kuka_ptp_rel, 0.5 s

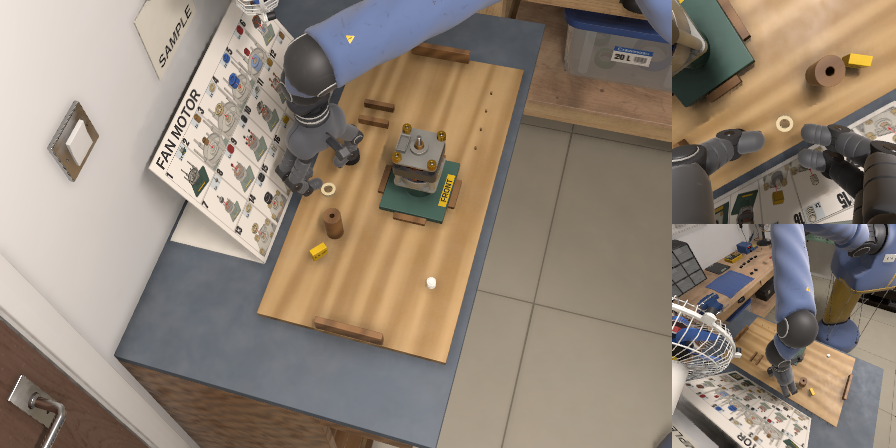R joints -35 122 10 81 -65 30 87, 687 -804 75, -1 0 -100, 97 24 -1, 38, tips 0 -33 163, 15 27 159, -15 27 159. Torso joints 573. Base. Camera 862 11 1330, -11 -49 -87, -92 37 -10

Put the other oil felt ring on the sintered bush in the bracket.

PTP_REL {A1 -2.62, A2 -0.91, A3 0.63, A4 0.34, A5 2.28, A6 -1.52, A7 1.09}
GRIP(38.8)
SET_thumb({thumb_x 0.0, thumb_y 4.6, thumb_z -2.7})
SET_middle({middle_x 0.0, middle_y 1.1, middle_z 0.0})
